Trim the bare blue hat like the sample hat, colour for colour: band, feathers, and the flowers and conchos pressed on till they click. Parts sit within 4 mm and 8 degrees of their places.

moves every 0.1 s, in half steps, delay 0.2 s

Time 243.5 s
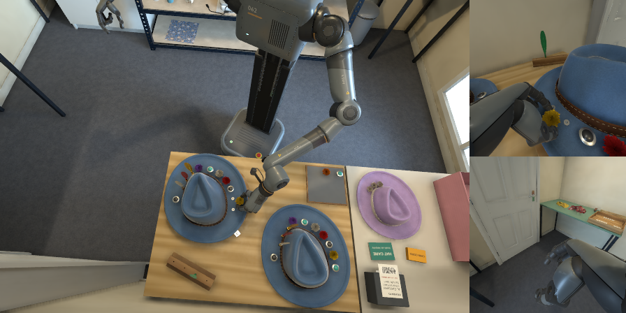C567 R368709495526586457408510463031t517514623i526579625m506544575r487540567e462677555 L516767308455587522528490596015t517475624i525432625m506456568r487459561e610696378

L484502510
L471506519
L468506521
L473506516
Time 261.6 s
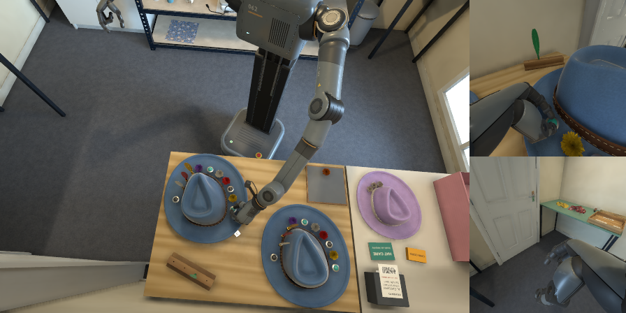C567 R368709496526586457408510463031t517514623i526579625m506544575r487540567e462677555 L508767298457586528537488592001t517469624i524447623m506456572r487459564e581675365

L506506507t500501500m500500501r500500502
L508484500499504496500i500500499m500500502
L518458490498508500500t500504500i500500499
R502498502 L524434497497508503500t500504500i500497500m500500501
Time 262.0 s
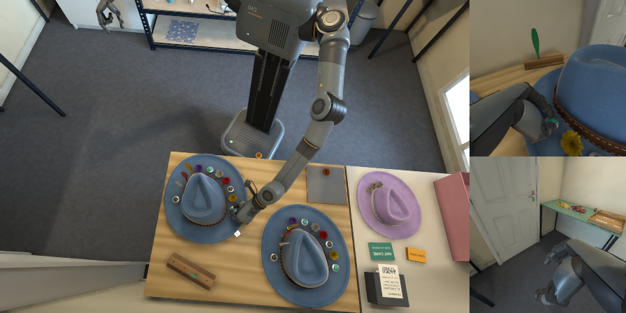C567 R368709495527586457408510463031t517514623i526579625m506544575r487540567e462677555 L508767298459586529538487592001t517469624i524446623m506456572r487460565e583671364

R503500505 L523426520496508501500i501493502m500500502r500500501
R501500504 L518426543498504500500t500501500i501492502
L516432562t500499500r500500501
L513442577500498500500t500504500i501491501m500500501
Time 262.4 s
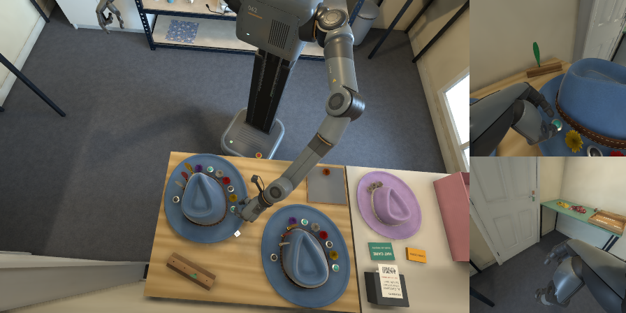C567 R368709495527586457408510463031t517514623i526579625m506544575r487540567e462677554 L513753300459587528542490590007t517472624i525442624m506456573r487459566e591661362

L514452585t500510500i501488500
L516462593502498502500t500512500i501487500
L517472597
L517478597
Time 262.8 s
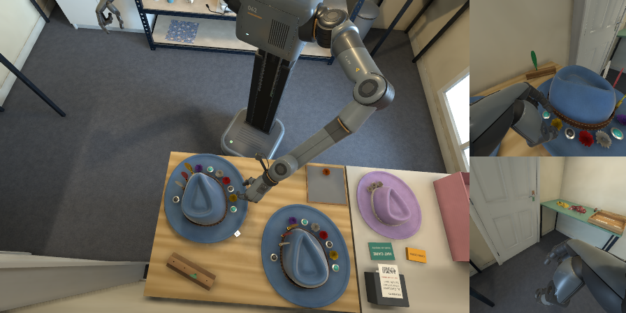C567 R368709495527586457408510463031t517514623i526579625m506544575r487540567e462677554 L516741320459587527540490591021t517480624i526428625m506456575r487459566e611646366

L514478595500498500500
L516480593e544490523
L515482587e537486521
L511484571502500502500
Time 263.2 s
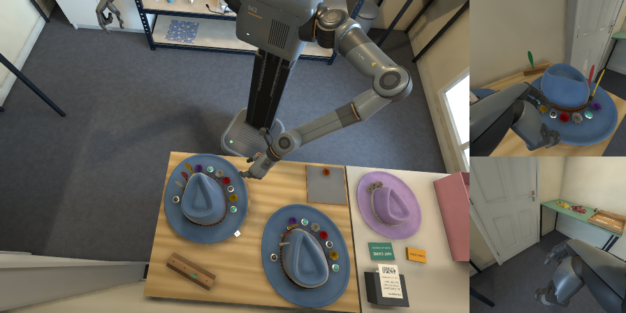C567 R368709495527586457408510463031t517514623i526579625m506544575r487540567e462677554 L519736339458587527539491592028t517484624i526424625m506456575r487459566e620645370

L509490549
L504496528502500500500
hold
L500500500
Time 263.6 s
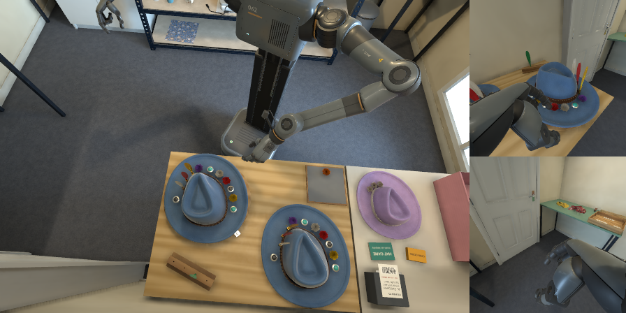C567 R368709495526586457408510463031t517514623i526579625m506544575r487540567e462677554 L522733353458587527538490592028t517484624i526424625m506456575r487459566e628643374

L500500500500500500500
hold
Lt500498500
L486500493500494500500t500492500i499506500
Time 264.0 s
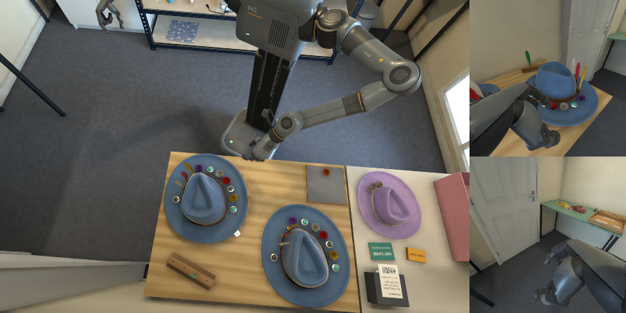C567 R368709495526586457408510463031t517514623i526579625m506544575r487540567e462677554 L522733353458587527538490592028t517484624i526424625m506456575r487459566e628643374

L463498479502486498500t500487500i499511500
L437494466503478497500t500488500i499511500
L417490457503470497500t500499500i500501500e414502461
L408488452502466498500t501487496i499513496m500500499r500500499e398496463
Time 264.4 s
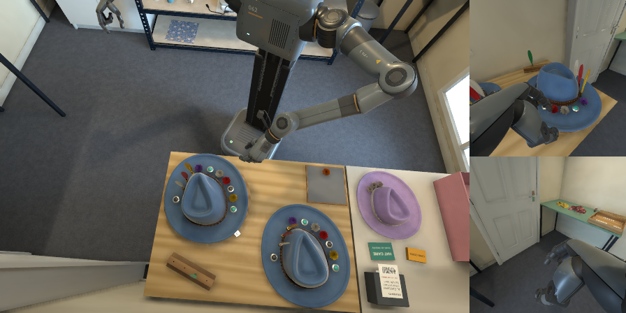C567 R368709495526586457408510463031t517514623i526579625m506544575r487540567e462677554 L514733349456587524529488595012t517473624i525433625m506456575r487459566e620644370

L405486451502464498500t500499500i500503500m500500501r500500501
L407486450502464498500t500498501
L407488450502464498500t501497499i500503499m500500499r500501500
L407488450503464495500t503475491i498524490m500500497r500500497e387506496
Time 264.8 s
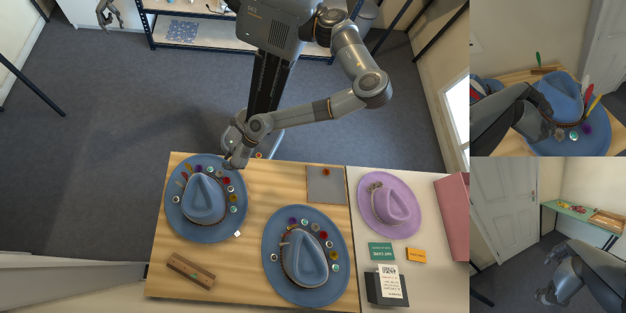C567 R368709495526586457408510463031t517514623i526579625m506544575r487540567e462677555 L494730338453587514503486599005t517469623i525438624m506456575r487459567e598644363

L405488451503464495500t501494499i500505499m500500499r500500499e380508505
L406488453502466498500t501488496i499510496m500500498r500500498e386516514
L410488454500468498500t500511503i501490504m500500502r500500502e389520524
L428490462500472498500
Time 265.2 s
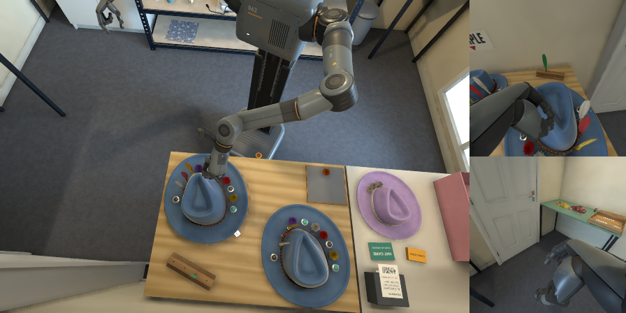C567 R368709495526587457408510463031t517514623i526579625m506544575r487540567e462677555 L473727327452588504477483596000t517459621i524447622m506456573r487460565e573646363

L451490472500480500500
L474496483500488500500
hold
Li500499500
